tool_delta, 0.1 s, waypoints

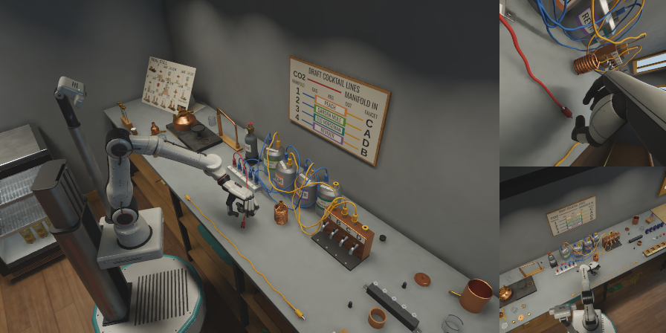R -104 1168 1122, -4 89 -45, 99 -1 -10, 18, tips 25 39 154, 24 95 157, 9 62 106, -14 57 94, -30 55 85. Base. Camera 2029, -4 61 79, 100 6 0

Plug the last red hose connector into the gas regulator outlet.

R505500521498477498498t500501500i500499500m499501500r499500500l501501500 B500501500
